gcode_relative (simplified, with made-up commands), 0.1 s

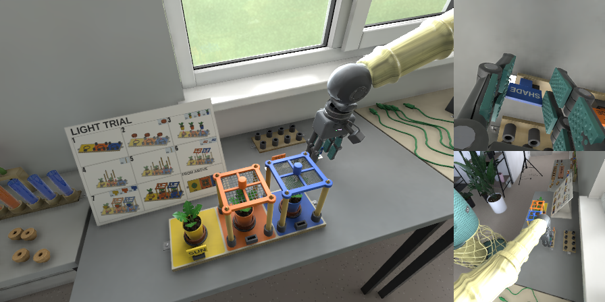R 714 -295 58, 12 -7 -99, 47 88 0, 43. Base. Camera 491 210 517, 61 -44 -66, -64 -77 -8

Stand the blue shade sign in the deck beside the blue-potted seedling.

G91 G1 X-0.1 Y0.2 Z2.3 A0.0 B0.0 C0.0 S41.2
